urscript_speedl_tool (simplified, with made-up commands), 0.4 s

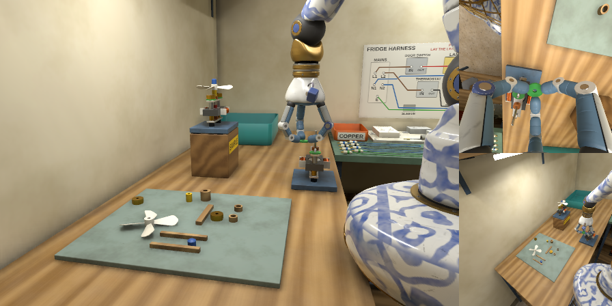R 171 163 772, -1 100 0, -84 -1 54, 21, tips 0 -20 132, 16 9 132, -16 9 133. Base. Camera 290, 0 24 97, 100 1 0

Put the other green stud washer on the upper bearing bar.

speedl(in_tool([-0.222, 0.019, -0.052, 0.00, 0.00, 0.02]), a=5)
rq_move(243)
set_thumb([0.000, 0.000, 0.000])
set_index([0.000, 0.000, 0.000])
set_middle([0.000, 0.000, 0.000])
set_base([0.000, 0.000, 0.000])
